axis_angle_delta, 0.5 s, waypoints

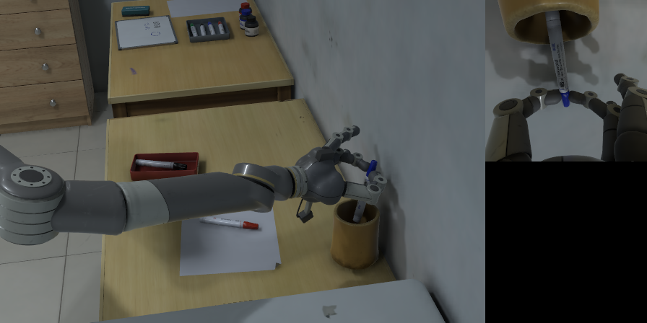R 917 -91 205, 92 33 -20, -30 94 17, 10, tips 0 -20 157, 30 95 176, 0 14 159, -30 95 177. Camera 519 -1202 956, 10 84 -53, 99 -15 -4

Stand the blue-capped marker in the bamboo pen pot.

position: 0.0 -0.1 -5.6; rotation: 0.01 0.01 -1.00 0.5; gripper: 0.0; thumb: 0.0 0.6 -0.3; index: 0.0 0.0 0.0; middle: 0.0 -1.0 -0.5; ring: 0.0 0.0 0.0
